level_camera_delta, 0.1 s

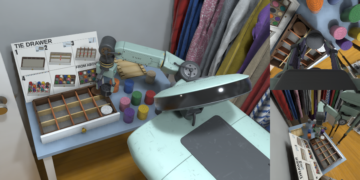R -35 920 898, 0 100 1, 93 0 -36, 58. Base. Camera 1056, 9 72 69, 99 -12 0

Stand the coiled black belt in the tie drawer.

R481516485500498501491 B500500500
